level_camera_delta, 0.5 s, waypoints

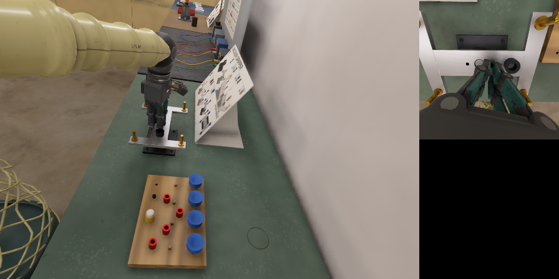R -100 433 599, -1 100 0, -23 0 -97, 8. Camera 1390, 11 62 77, 99 -17 0

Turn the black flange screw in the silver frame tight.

R510500512498610500492
